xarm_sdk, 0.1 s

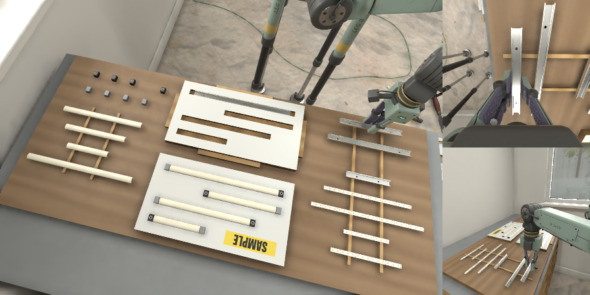R 478 232 62, 0 0 -100, 100 8 0, 16. Base. Camera 947 -102 737, -36 -9 -93, -30 95 3
arm.set_servo_cartesian([477.8, 232.0, 62.4, -180.0, 0.1, 94.6])
arm.set_gripper_position(114)
base.move(0.0, 0.0, 0.0)

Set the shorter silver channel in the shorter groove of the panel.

arm.set_servo_cartesian([486.5, 196.4, 84.2, -179.9, 0.1, 94.5])
arm.set_gripper_position(74)
base.move(-0.1, -0.1, 0.0)
